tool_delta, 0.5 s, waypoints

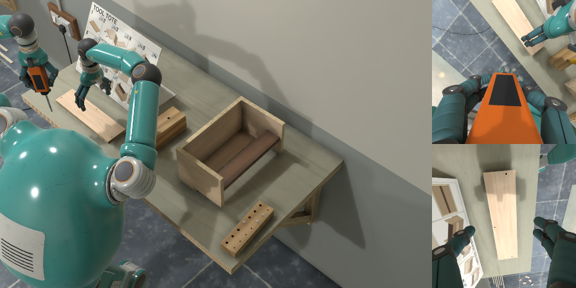R -488 1471 1506, -10 100 -1, -72 -7 -69, 100, tips 0 -59 146, 12 58 146, -12 59 147. L -605 1269 1376, 0 100 -1, 100 0 4, 35, tips 0 26 144, 12 -26 146, -12 -26 146. Base. Camera 1605, -2 76 65, 100 3 0

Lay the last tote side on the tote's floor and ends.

R448520567506507493501t500500500i500500500m500500500 L497498499500500500485t500464483i500528490m500530488 B500500500
